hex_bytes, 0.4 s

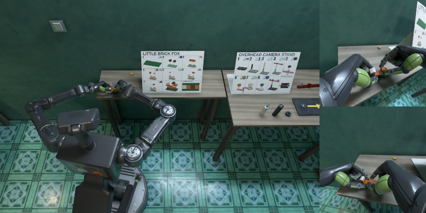R -315 1283 985, -65 75 11, 13 -3 99, 3, tips 17 34 124, 16 60 125, 7 45 63, -10 43 56, -22 42 51. L -348 1309 990, 77 64 -8, -13 3 -99, 3, tips 16 -35 124, 16 -61 125, 6 -45 63, -10 -43 56, -22 -42 50. Base. Camera 2108, 0 84 55, 100 0 0

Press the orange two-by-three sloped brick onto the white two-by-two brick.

82880E826800800800FFD800800800800800800800800800800800800800800800800800800800800800FFF800800800800800800800800800800800800800800800800800800
